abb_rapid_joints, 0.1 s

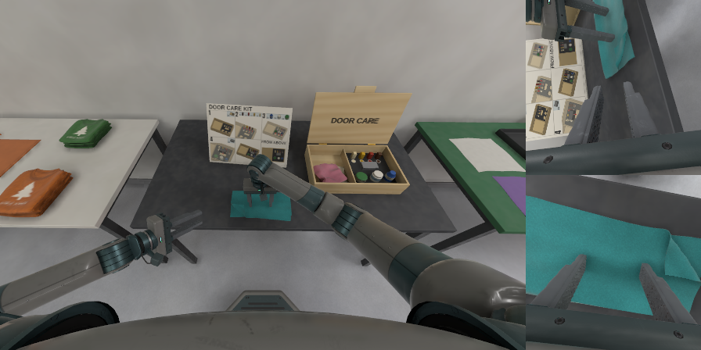R joints 39 7 -60 86 37 -100 58, 550 12 19, 1 0 -100, -1 100 0, 79. L joints -13 66 -36 128 2 -15 150, 435 247 114, 65 -57 -50, -57 7 -82, 31. Torso joints 851. Base. Head 0 52. Camera 129 3 769, 61 0 -79, 0 -100 0
T_ROB_R: MoveAbsJ [39.3,7.4,-59.6,85.8,36.7,-99.9,58.4], vmax, fine, tool0;
T_ROB_R: g_MoveTo 79.1;
T_ROB_L: MoveAbsJ [-12.6,66.2,-35.6,127.5,1.9,-15.2,150.3], vmax, fine, tool0;
T_ROB_L: g_MoveTo 30.6;
Set_torso [851.1];
Set_base [0.0,0.0,0.0];
Set_head [0.0,51.9];

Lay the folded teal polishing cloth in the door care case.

T_ROB_R: MoveAbsJ [39.1,7.4,-59.7,85.3,36.5,-99.4,58.2], vmax, fine, tool0;
Set_base [-0.1,0.0,0.0];
